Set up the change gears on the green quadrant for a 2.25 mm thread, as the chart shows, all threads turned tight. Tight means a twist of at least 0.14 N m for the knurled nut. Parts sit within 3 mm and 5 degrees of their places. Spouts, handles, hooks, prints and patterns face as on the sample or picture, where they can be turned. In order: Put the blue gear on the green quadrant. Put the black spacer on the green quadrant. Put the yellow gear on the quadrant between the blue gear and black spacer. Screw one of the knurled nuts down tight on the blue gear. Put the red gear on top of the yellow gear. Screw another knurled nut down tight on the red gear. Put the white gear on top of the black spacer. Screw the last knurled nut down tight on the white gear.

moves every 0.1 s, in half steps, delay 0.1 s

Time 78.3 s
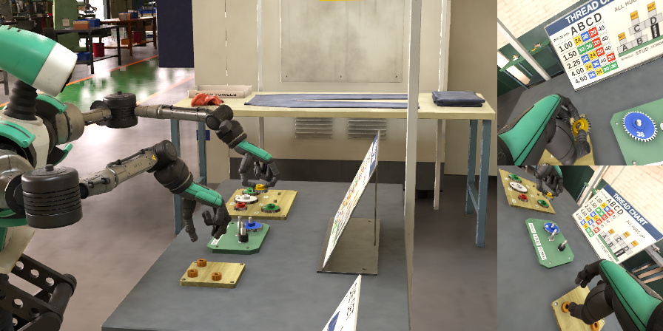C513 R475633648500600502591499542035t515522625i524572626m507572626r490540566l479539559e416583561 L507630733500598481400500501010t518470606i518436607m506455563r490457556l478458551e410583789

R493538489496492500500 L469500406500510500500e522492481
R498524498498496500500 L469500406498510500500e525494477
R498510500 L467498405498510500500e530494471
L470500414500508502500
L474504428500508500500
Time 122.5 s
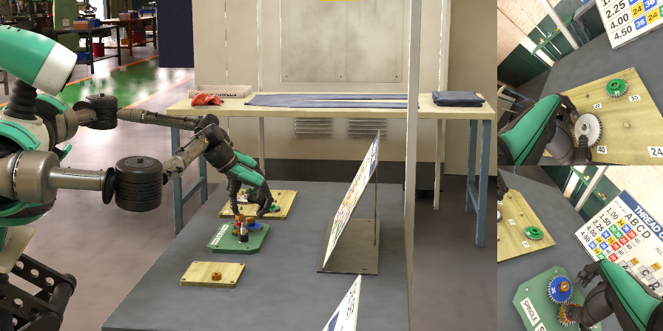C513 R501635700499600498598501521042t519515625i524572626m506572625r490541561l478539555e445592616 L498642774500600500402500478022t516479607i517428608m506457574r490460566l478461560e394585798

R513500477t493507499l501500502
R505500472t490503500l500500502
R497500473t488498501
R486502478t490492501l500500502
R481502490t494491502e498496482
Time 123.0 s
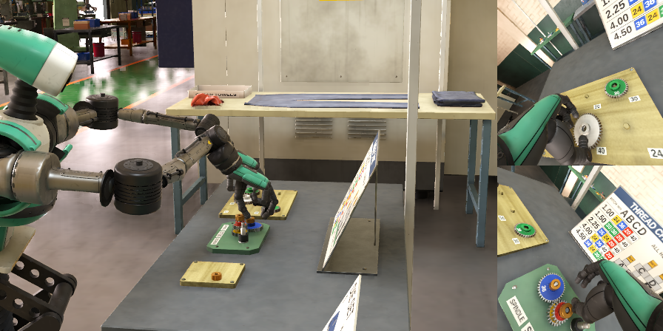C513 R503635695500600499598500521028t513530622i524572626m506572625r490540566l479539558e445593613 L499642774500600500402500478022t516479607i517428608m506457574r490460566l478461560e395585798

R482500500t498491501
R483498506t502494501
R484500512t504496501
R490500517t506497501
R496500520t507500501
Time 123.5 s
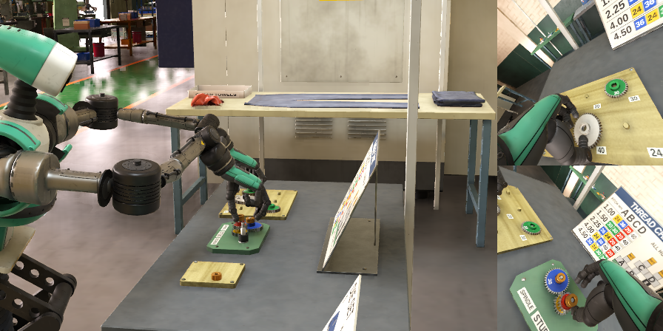C513 R499636696500600498598500522040t509518624i524572626m506572625r490540566l479539560e445592611 L499642774500600500402500478022t516479607i517428608m506457574r490460566l478461560e394585798

R504500519t507502500
R512500516t506505500
R517500510t504507499
R522500503t502508499
R521500494t499509499
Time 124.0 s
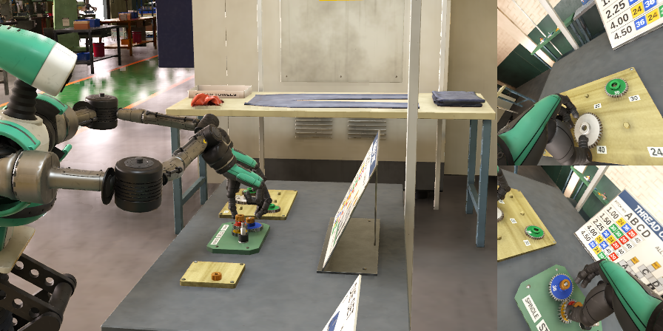C513 R500636700499600498598501522042t520516625i524572626m506572625r490540566l479539560e445592615 L498642774500600500402500478022t516479607i517428608m506457574r490460566l478461560e394585798

R518500486t496508499
R513500477t493506499
R505500474t491502500
R497500475t489497501
R488502478t490492502
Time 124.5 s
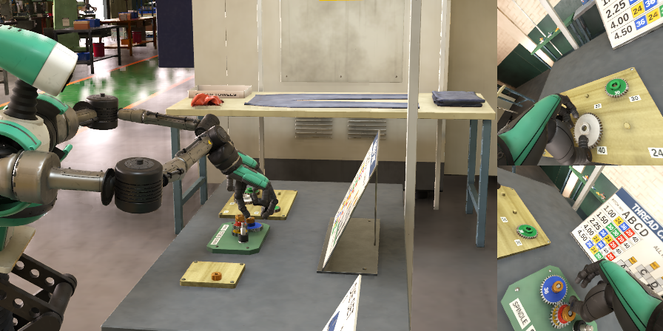C513 R504636697500600499598500521026t518531622i524572626m506572625r490540566l479539560e445592614 L499643774500600500402500478022t516479607i517428608m506457574r490460566l478461560e394585798

R481502488t493489502
R480502498t498488501
R483500506t500491501
R484500512t503493500
R490498517t504496501
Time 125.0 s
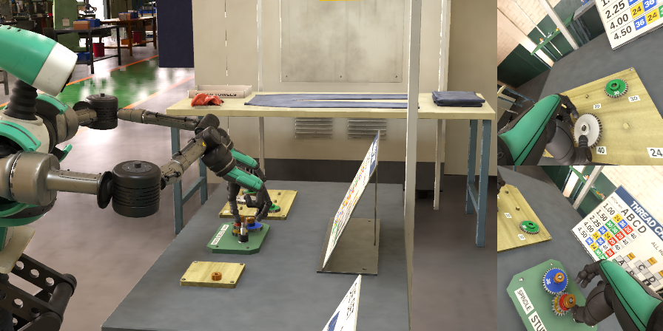C513 R499636695500600498598501521038t509519624i524572626m506572625r490540566l479539560e445593610 L499642774500600500402500478022t516479607i517428608m506457574r490460566l478461560e394585798

R496498520t505498500e502492516
R500498514t506501500
R501500506t505504500
Rt504506500
Rt503507500
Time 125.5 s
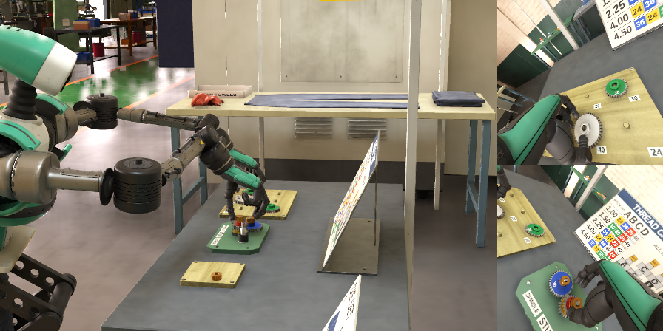C513 R498636698500600498598501522043t515514625i524572626m506572625r490540566l479539560e445592613 L499642774500600500402500478022t516479607i517428608m506457574r490460566l478461560e394585798

Rt502508500
Rt501508499
Rt499508499
Rt499508499
Rt498508499
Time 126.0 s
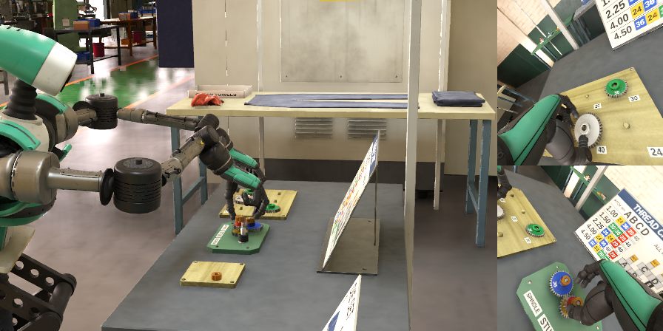C513 R498636699500600499598501522040t518518625i524572626m506572625r490540566l479539560e445592613 L498642774500600500402500478022t516479607i517428608m506457574r490460566l478461560e394585798

Rt497508499
Rt497509499
R504498498t496509499
R510498503500498500500
R517496508500496498500t496509498
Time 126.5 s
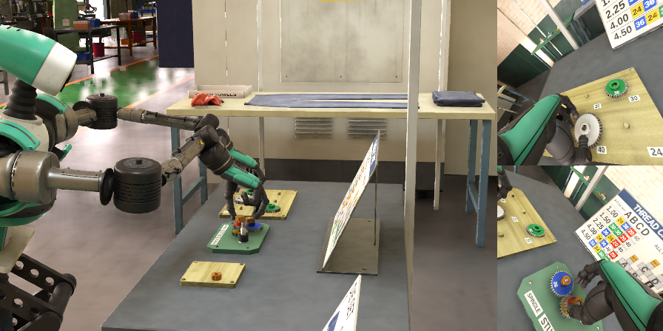C513 R498636699500600499598501522038t517519625i524572626m506572625r490540566l479539560e445592614 L498642774500600500402500478022t516479607i517428608m506457574r490460566l478461560e394585798

R522496505t495510498
R523498497
R520500486t493505499
R517500480t492502499
R509498477t493497500
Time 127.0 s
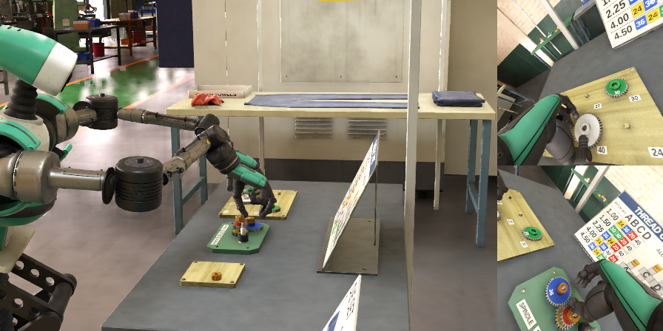C513 R503636699500600499597500523027t515530623i524572626m506572625r490540566l479539560e445592616 L499642774500600500402500478022t516479607i517428608m506457574r490460566l478461560e394585798

R499500478t496494500
R492500483t499493501
R487500488t501493501
R483500494t503493501
R480500502t504493501
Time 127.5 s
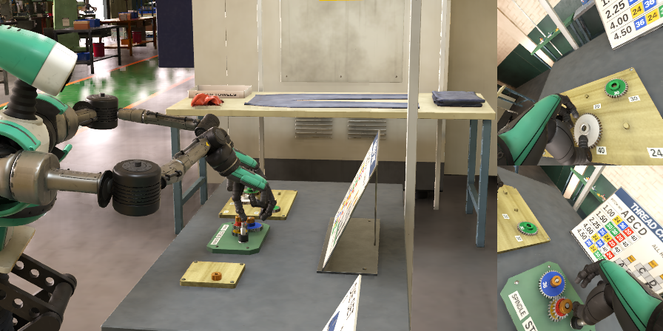C513 R502636695501600499597500523033t510525623i524572626m506572625r490540566l479539560e445593611 L499642774500600500402500478022t516479607i517428608m506457574r490460566l478461560e394585798

R483498510t505494501
R486498516t506496501
R493498521t507499501
R501500522t507502501
R508500519t505505501
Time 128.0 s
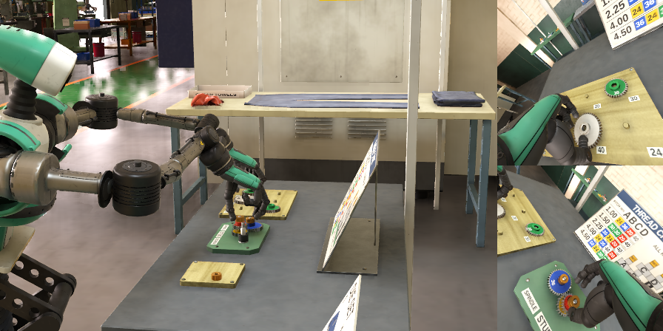C513 R498636698500600499597500523043t514514625i524572626m506572625r490540566l479539560e445593612 L498642774500600500402500478022t516479607i517428608m506457574r490460566l478461560e394585798

R515500512500500500500t503507500
R520500504t501508500
R521500496t499508499e502492504
R518500488t496507499
R514500482t494505499
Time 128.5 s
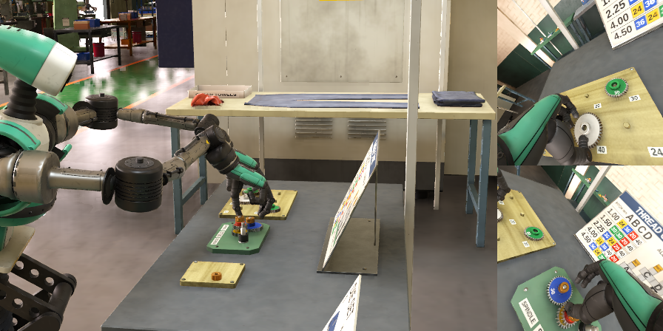C513 R502636700500600499597500523037t522521625i524572626m506572625r490540566l479539560e445592616 L498642774500600500402500478022t516479607i517428608m506457574r490460566l478461560e394585798

R507500477t491502499
R499500474t489498500
R493500475t488495500
R484502484t491491501
R479502493t494488501
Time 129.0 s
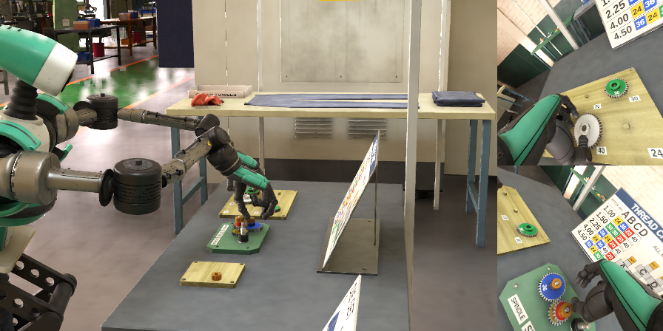C513 R503636695500600499597500523028t513529623i524572626m506572625r490540566l479539560e445592612 L499642774500600500402500478022t516479607i517428608m506457574r490460566l478461560e394585798

R478500501t498490501
R483500510t501491501
R486500514t503493501
Rt506496501
R497498506t507499501
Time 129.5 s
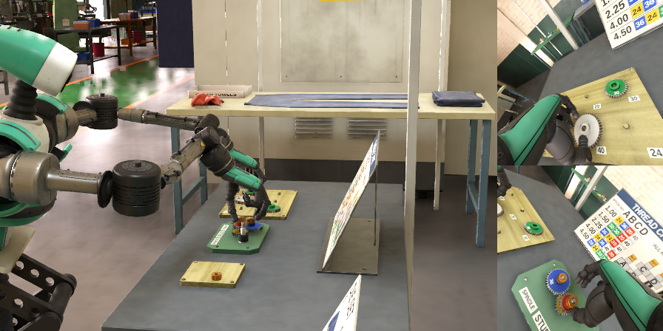C513 R499636696500600499597500523041t509516624i524572626m506572625r490540566l479539560e445593611 L499642774500600500402500478022t516479607i517428608m506457574r490460566l478461560e394585798

R500498502t507501501
Rt506503500
R500500502t505505500
R503500512t505506500
R503498523502498500500t504507500
R502488518502484500500t505509499
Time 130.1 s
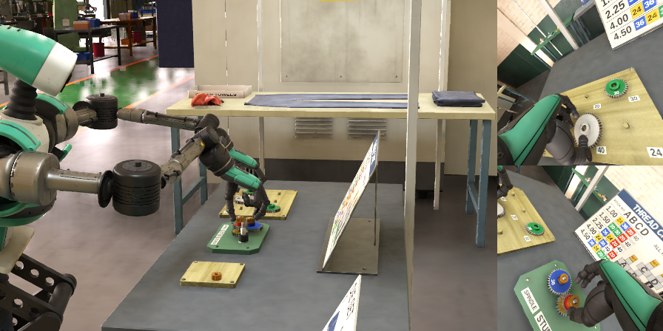C513 R499636697500600498597500524043t513514625i524572626m506572625r490540566l479539560e445593612 L499642774500600500402500478022t516479607i517428608m506457574r490460566l478461560e394585798

R497478506500470500500t505511499
R484482486500464500500t502509499e495492459
R473494475500458500500t499504499
R478500479500436500500t497499500
R491500493500414502500
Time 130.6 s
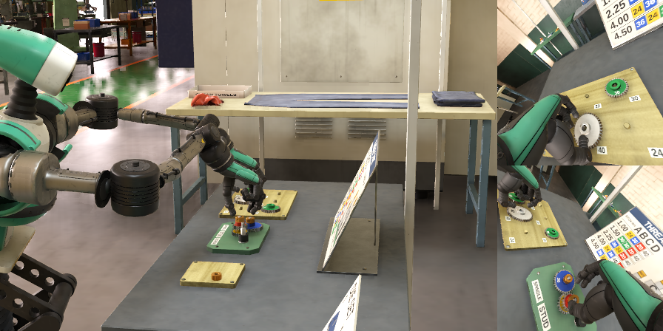C513 R496633697500600499587501549033t518524624i524572626m506572625r490540566l479539560e444592606 L499642774500600500402500478022t516479607i517428608m506457574r490460566l478461560e394585798

R500498498500404502500
R502500500502404500500
R502506500508422499500t499499500
R502516496513448495500
R501514494510472497500
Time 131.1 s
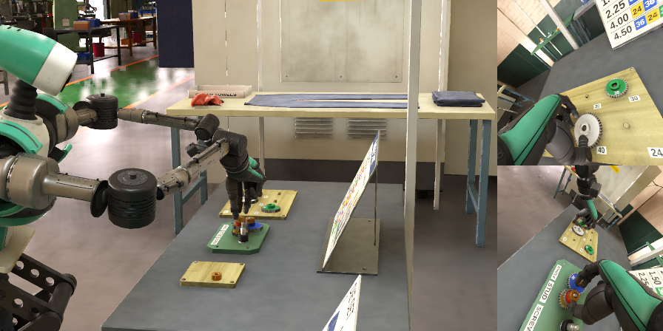C513 R494634696499600501525500597035t516522624i524572626m506572625r490540566l479539560e443597605 L499642774500600500402500478022t516479607i517428608m506457574r490460566l478461560e394585798

R500506496
hold
hold
R498502500500502498500t500501500i500497499 L500504500
R498502498500504498500t500504500i500494499m501496500e499494490 L502508500502500500500
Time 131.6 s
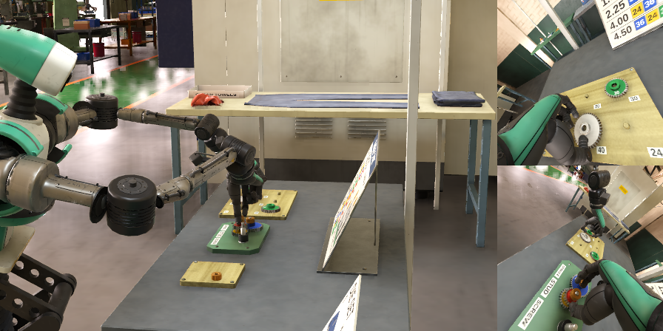C513 R495636696500600505513495599036t515522624i524572626m506572625r490540566l479539560e443600605 L499642774500600500402500478022t516479607i517428608m506457574r490460566l478461560e394585798

R498502498500506500500i500494500 L500510500
R500498500500506500500t500504500m500496500 L500508500
R498500500500506500500t500504500i500496500m500496500 L500508502
R498500500500506500500i500495500m500496500 L500510500500500498500
R500500500500506500500t500503500i500495500m500496500 L500510500
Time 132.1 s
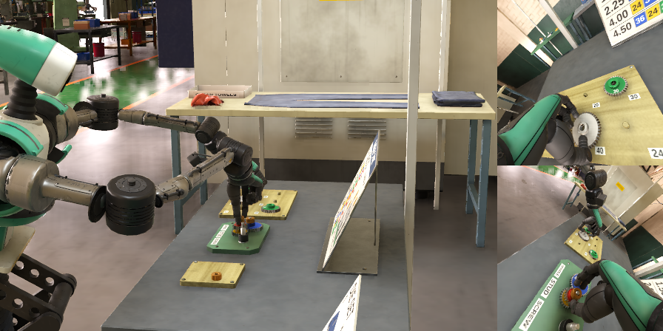C513 R494636696501600505518495598025t515527624i524566625m506567625r490540566l479539560e442599603 L499645774500600501402500478022t516479607i517428608m506457574r490460566l478461560e395586797

R500500500500508500500t500504500i500495500m500496500 L500508500
R500498500500518500500i500494500m500496500 L500506500
R498498500500530500500t500501500i499500500m500495500 L500506500502500500500
R498500500500538500500t500505499i499496499m500498499
R498500500500538500500t502519494i498490496m499492496r500500498l500500498
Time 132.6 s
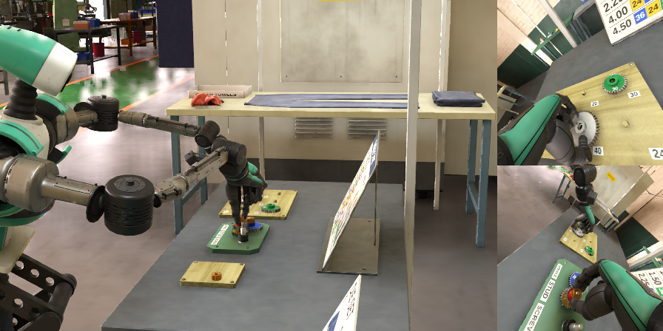C513 R494636696502600505532495595017t515529624i524560626m507562626r490540566l479539560e442599601 L499647774501600501402501478022t516479607i517428608m506457574r490460566l478461560e395586797

R500498500500538500500t504530488i497484494m499486493r500500497l501500497
R500498500500538500500r500500497
R500498500500540500500t506528488i497485494m499485493r500500497l501501497
R500498500500540500500t507531486i497484493m499484492r500500497
R500498500500538500500t507528488i497485494m499485493r500500497l500500498e503490506
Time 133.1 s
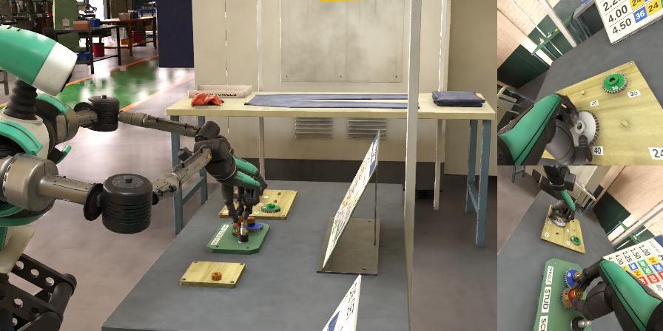C513 R494637696504600504564495577013t513532624i524558625m506562625r490540563l479539556e442597599 L499647775500600502402501478022t516479607i517428608m506457574r490460566l478461560e395586797

R502498498500536500500t507530486i497484493m499483492r500500497l500500498
R502498498500528500500t508532485i497484493l500500498
R502498498500520500500r500501497l500501498
R502498498500516500500l500501498 L500500498
R502498498500514500500m501483492
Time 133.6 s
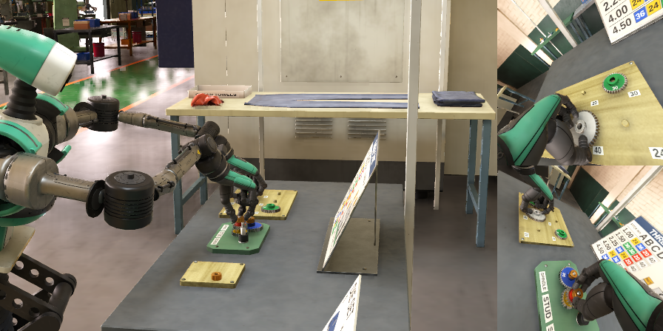C513 R494637696505600503583494556011t512533623i524557625m505562625r490540559l479540553e442596601 L499647775500600502402501478022t516479607i517428608m506457574r490460566l478461560e395586797

R502498498498512500500r499501499l500501499
R502498498498512500500
R500498498500514500500 Li500500499
R500498498500514500500t510532486m498482491r500502499
R500500498500514500500
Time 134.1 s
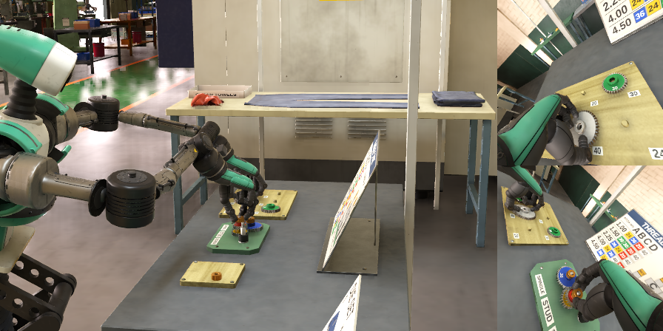C513 R494636696506600502589494546012t512533623i525557625m508562625r490541557l478542551e443596603 L499647774501600502402501478022t516479607i517428608m506457574r490460566l478461560e395586797

R500498498500514500500
R500498498500514500500t512532485m498481490
R500500500500498500500
hold
hold
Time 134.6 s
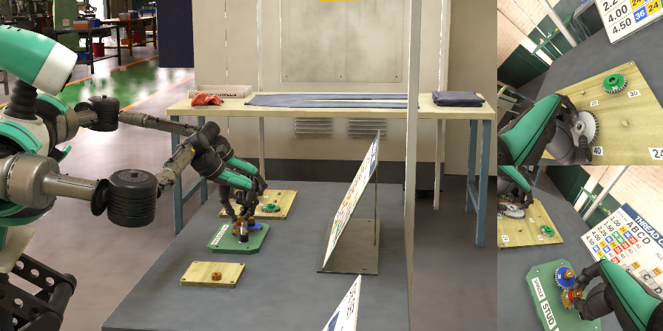C513 R494637696506600502592494539012t512533623i525557625m509562625r490543556l478542551e443596604 L499648774500600501402501478022t516479607i517428607m506457574r490460566l478461560e395586797

hold
Rt513533485m496480490
R498498498500502500500
R498498498500512500500
R498498498500524502500
R498498500500534502500
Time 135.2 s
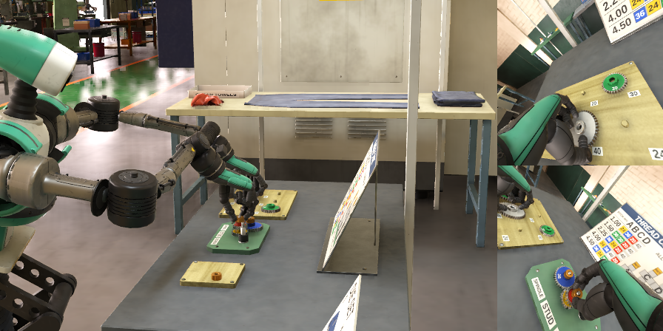C513 R494636696506600501594494535012t513533624i525557625m510563625r490543556l478542551e443596605 L499648774500600502402501478022t516479607i517428607m506457574r490460566l478461560e395586797

R498498500500538500500t514533484m495479489
R498498500500538500500
R498500500500538500500
R500498498500494500500
hold
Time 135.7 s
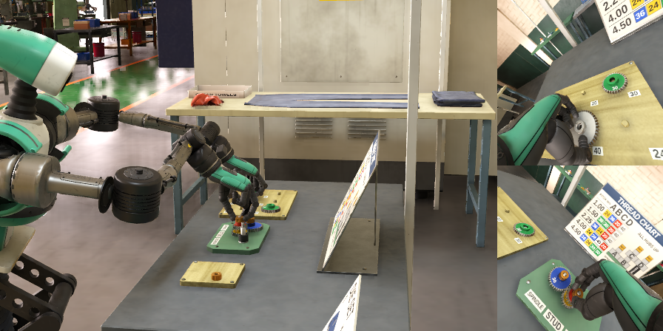C513 R494636697506600500600494506010t517535623i524556624m505563625r490543556l478542551e444597613 L499648775500600501402501478022t516479607i517428607m506457574r490460566l478461560e395586797

R499498494t504528487i496485494m500479489
R495498495t492517492m500484493
Li500500501
R498498498500500500500t493515492i498483493m501484493 Lt501499500
Rt493515492
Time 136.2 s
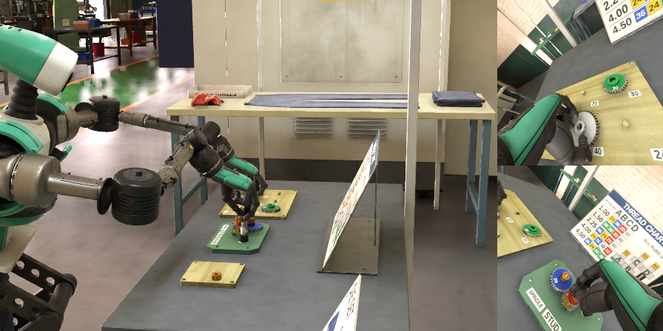C513 R495636697506600501599494515000t526550618i522556625m505559625r490543556l478542551e444597610 L499648775500600501402501478021t516479607i517428607m506457574r490460566l478461560e395586797

Rt493516492i497482493m500484492
Rt493517491m499483491
Rt495517491 Lt500499500i500502500
Rt495510495i498488495m497488494r500500501l500500501 Lt500495500i500505500
Rt492492503i500502499m497499498r500500503 Li501505500
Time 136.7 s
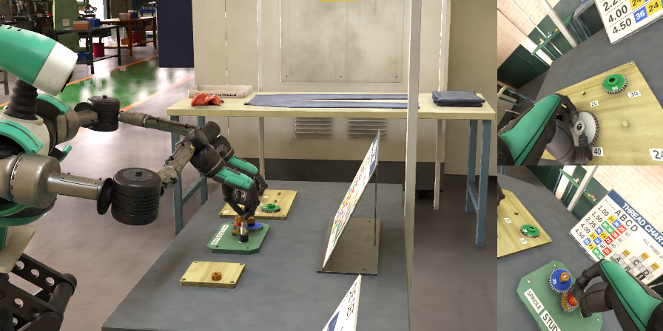C513 R496636697506600501599494515000t528549619i523555625m510558625r490543556l478542551e444597611 L499648774501600501402501478020t517477607i517429608m506457574r490460566l478461560e395586797

Rt490475505i501514500m497512500r500499506l501497505 Li500505500
Rt489471505i500515500m499514500r500498508l501498507 Lt500503499i501505500
Rt487469505i500513501m499514501r500498506 Li501505500
R497504496t487476502m499506500l500500503 Lt500503500i501505500
Rt495493500m500501500r500500502 Li499500500
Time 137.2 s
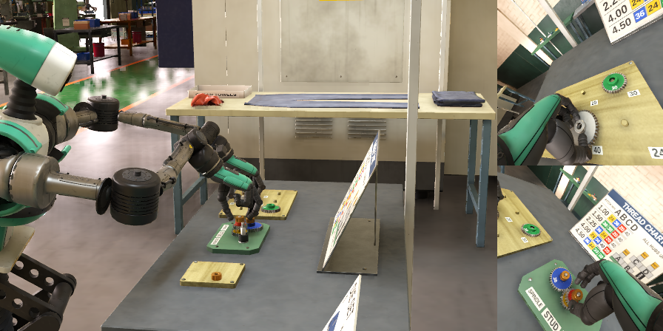C513 R495636697506600501599494515036t516521624i524571626m506573625r490541565l479539559e444597611 L499648774500600502402501478015t517477606i518436608m506457574r490460566l478461560e395586797

Rt500502500i500500499r500500501l500500501 Lt500496499i500503498r500500499l501500499
Rt503506500 Lt500492497i501506496m500500497r500500497l501500497
Rt502504501 Lt501488496i502511495
Lm500500497r500500497l501500497
Lt501490497i502512495m500500497r500500497l501500497
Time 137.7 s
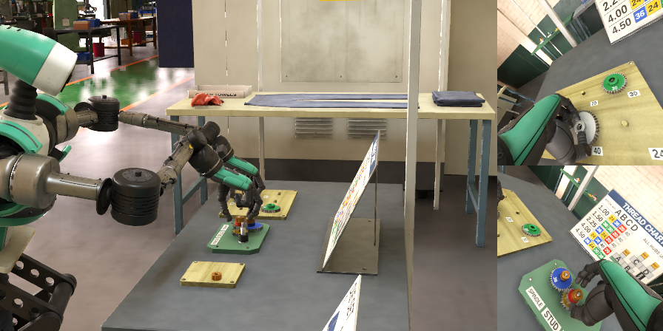C513 R495636697506600501599494515036t515521624i524572625m507572625r490541566l478539560e444597610 L499647774500600502402501478010t517473605i518438607m506457571r490460563l479461557e395586797

R498494498t500501500 L500494500m500500497
R497488496500498500500 L500486500500502500500m500500497r500500497l500500498
R494478483498496500500 L500470500500504500500m500500497r500500497l500500498
R492470469498494500500 L498450498500506500500
R488474448500492502500 L497430490500508500500t500491495m500500497r500499498l500499498
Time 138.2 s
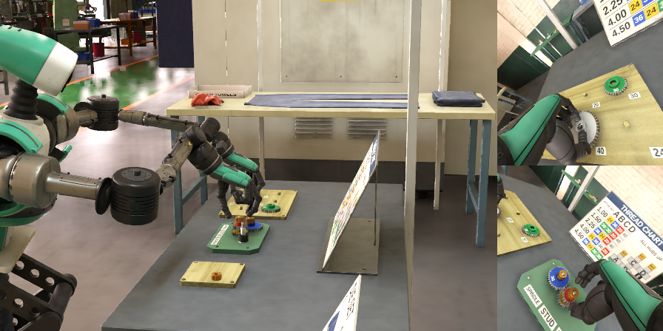C513 R494633694506600500598494517035t515522624i524572625m507572625r490541566l478539560e444596609 L499644775500600501402500480009t518471607i518438608m506457566r491460559l479461553e395586797

R487486426500492502500 L499420478500512500500
R485496410500490502500e471498410 L498440449500512500500
R484498401500488502500e461496405 L498468419500512500500i503513493m500499498r499499499l500499499
R484500399498488504500e453498404 L498486401500514500500
R484500399498488504500e446496409 L498494397500514500500
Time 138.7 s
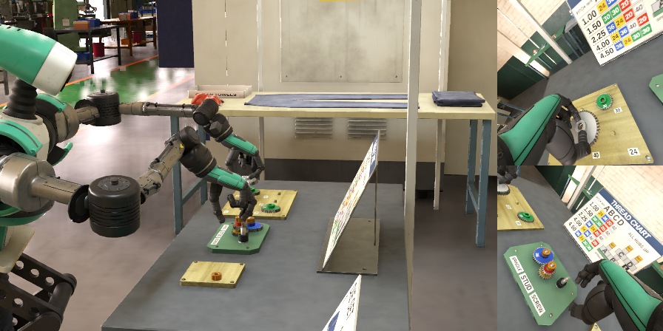C513 R490630672504600500596496526035t515522624i524572625m507572625r490541566l478539560e438595588 L499630761500600502400501491009t518471607i519438609m506456563r490459557l479459551e396582797

R482500399498488504500e440494414 L498498397500514500500m500499500r500498499l500499500
R482498399500488502500e433490419 L496498397500514500500
R482498399500488502500 L496498397500514500500e544490471
R484498399498488504500 L496496399500514500500e544492469
R484500401498488504500 L496496399498514500500e547492463
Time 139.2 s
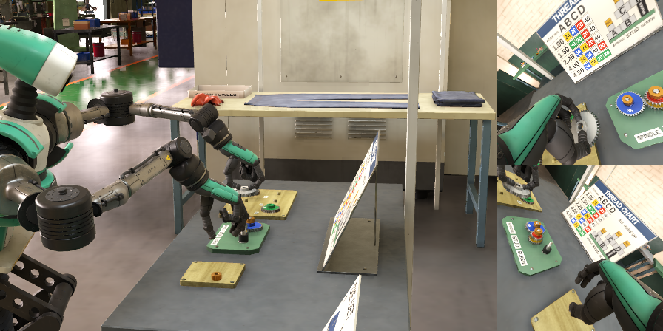C513 R485630645502600500593498537035t515522624i524572625m507572625r490541566l478539560e420593565 L498630733500600502400500504010t518471607i520438609m506455563r490457556l478458551e407581790

R483506405500488502500 L496498397498514500500e547496459
R487520424500490502500 L498496397500514500500e550494452
R492538451498492502500 L496496397500512500500e548496449
R497542475498494502500 L498500399498512500500e547498447
R499534492500496502500 L498498403498514500500e543498445
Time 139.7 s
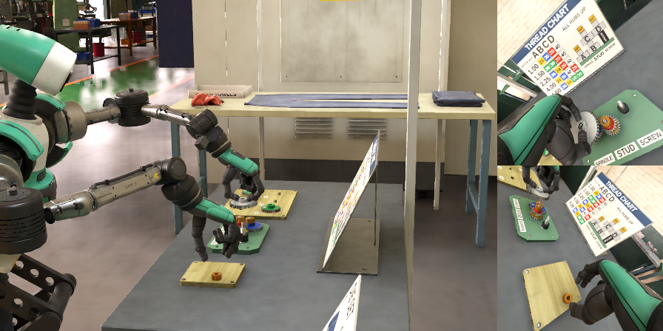C513 R482636625500600498589500546035t515522624i524572625m507572625r490541566l478539560e402590553 L497630705500600501401500516010t518471607i520438609m506455563r490457556l478458551e420580779

R500520500 L496500415500512500500e536498448
L496500429500510500500e530500455
R498500500 L498510451e520504468
L499514472498504500500
L499510488
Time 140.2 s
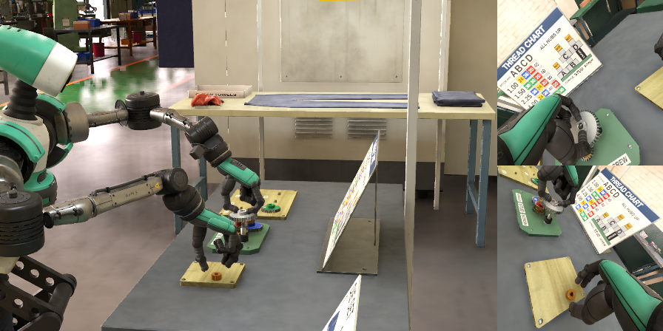C513 R482640625500600499588501547035t515522624i524572625m507572625r490541566l478539560e402591553 L497632686500600501403500525010t518471607i520438609m506455563r490457556l478458551e429580766

L498502496500502500500
L498496500
hold
hold
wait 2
R498498502
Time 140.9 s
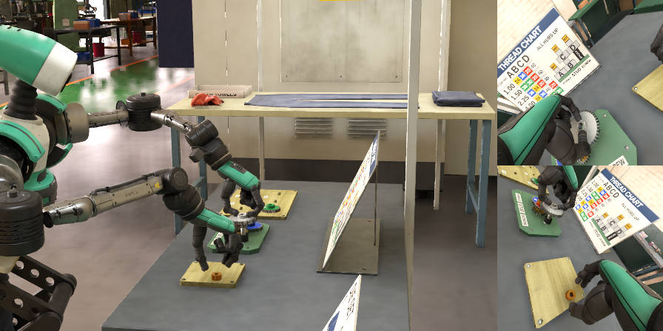C513 R482640625500600499588501547035t515522624i524572625m507572625r490541566l478539560e402591553 L497633685500600501404500526010t518471607i520438609m506455563r490457556l478458551e430581765

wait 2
R500498500
L500500500500498498500
L502504502500496498500
L502506502
L500506502
L498506500
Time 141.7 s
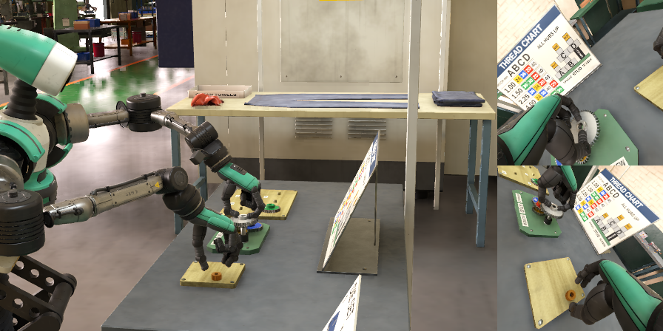C513 R482639625500600499588501547035t515522624i524572625m507572625r490541566l478539560e402591553 L498634685501600501403500525010t518471607i520438609m506455563r490457556l478458551e430581765

L500506500
R498502500 L500506500
R498506502500498500500 L498508500
R500510502 L498508500
R500510502 L500508500
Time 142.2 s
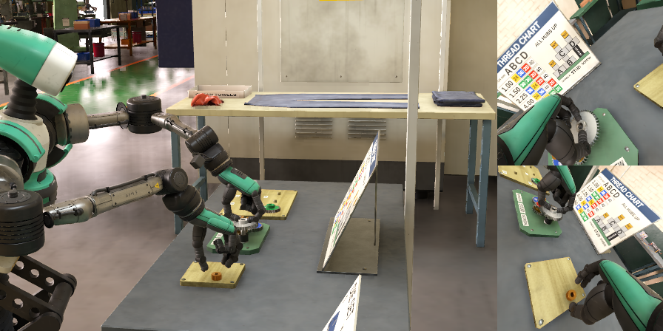C513 R481640625500600499588501547035t515522624i524572625m507572625r490541566l478539560e402591553 L498637685501600501403500525010t518471607i520438609m506455563r490457556l478458551e430582765

R500508502 L500506500
R500508502 L500506500
R500510500 L502510500
R500510500 L500508500
R498508500 L500506500
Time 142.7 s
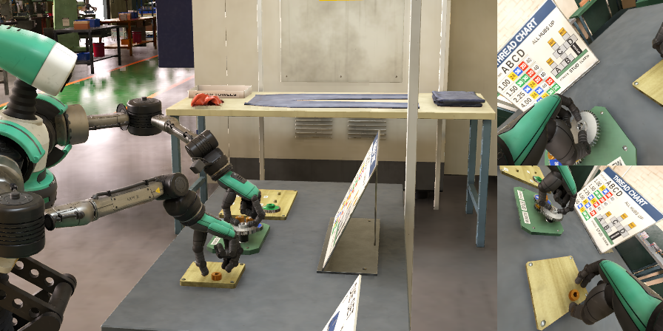C513 R482643626500600499588501548035t515522624i524572625m507572625r490541566l478539560e402592553 L497639685501600501403500525010t518471607i520438609m506455563r490457556l478458551e430584765

R498508500 L500506500
R500508500 L500506500
R500506500 L500504500
R500504500 L500502500
hold
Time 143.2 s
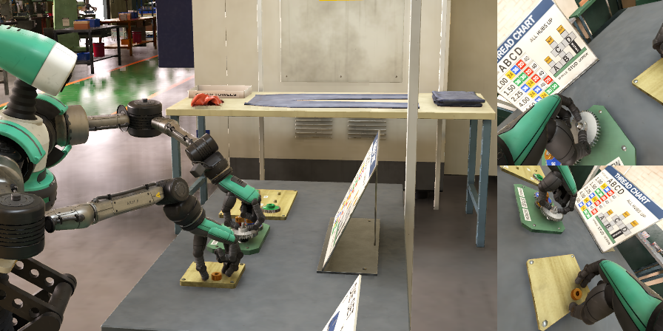C513 R482645626500600499588501548035t515522624i524572625m507572625r490541566l478539560e402593553 L497641685501600501403500525010t518471607i520438609m506455563r490457556l478458551e430585765

hold
hold
L500498500
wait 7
Rt500502500i500499500m500498500 Lt501493497i501511493
Rt500505500i500496500m500496500 Lt500497499i500504498
Rm500496500 Lt500501500i500499500
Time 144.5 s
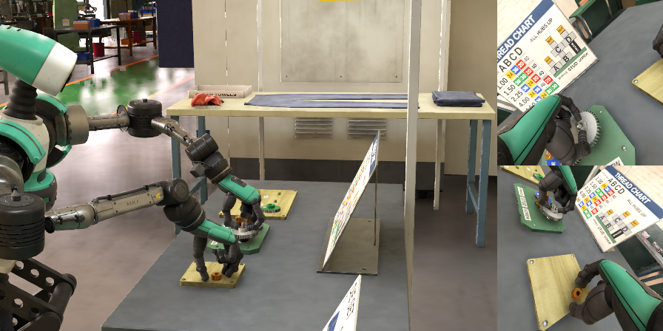C513 R482646626500600499588501548034t515522624i524571625m507571625r490541566l478539560e402593553 L497641685501600501403500525010t518471607i520438609m506455563r490457556l478458551e430585765

Rt500505500i500496500m500496500 L500500500
Rt500504500i500496500m500496500 Lt500502500i500498500
Rt500504500i500496500m500496500 Lt500503500i500498500
Rt500505500i500496500m500496500 Lt499506499i500494499m500500501r500500501l500500501
Ri500496500m500496500 Lt498508499i498492499m500501505r500500503l501502503
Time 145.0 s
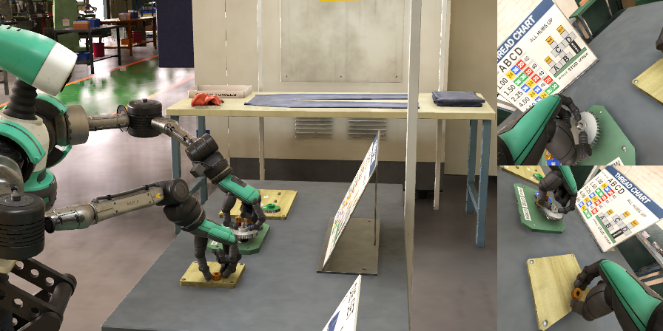C513 R482646625500600499588501548021t515529625i524565625m507565625r490541566l478539560e402593553 L497641685501600501403500525014t518474607i519435609m506455563r490457556l478458551e430585765

Rt500505500i500496500m500495500 Lt499504499m500500506r500501503l501502505
Rt500500499i500496500m500501500 Lt499500500m500500506r500502506l500501503
Rt500503499i499500500m500499499 Li499499500m500500506r500502505l500500502
Rt501510497i499498499m500496498r500500499l501500499 Lt500499500m500501505r500500504l500500502
Rt501514496i499496498m499494498r500500497l501500497 Lr500500502
